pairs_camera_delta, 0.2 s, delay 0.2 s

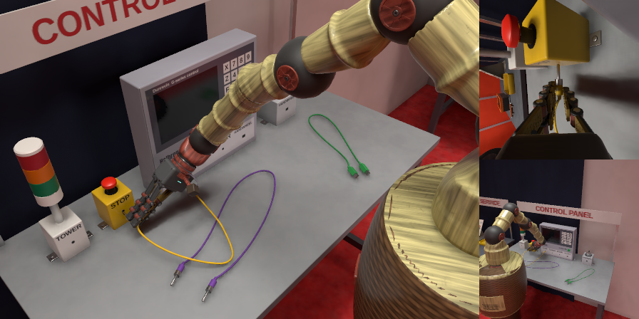R -270 155 1131, -65 75 10, 47 30 83, 14. Base. Camera 1735, -2 -78 -63

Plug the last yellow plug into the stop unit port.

position x=+2 y=+4 z=-3 rotation rx=+0.5 ry=+0.3 rz=+0.7 grip=-14
